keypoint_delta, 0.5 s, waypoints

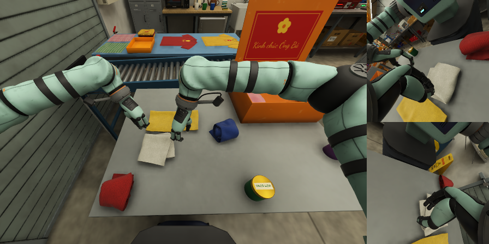R 3 360 246, 14 97 19, -63 24 -74, 26, tips 13 20 104, 18 59 105, 3 59 106. L -165 366 285, -3 100 1, -87 -3 49, 0, tips 13 -36 101, 17 -45 103, 3 -49 104. Base. Head 0 36. Camera 475, 0 77 64, 100 0 0

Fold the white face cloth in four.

R480512448495483542512498525t500499500i500501500m500500500 L499511503497500501511499497t499507504i501496502m500499502
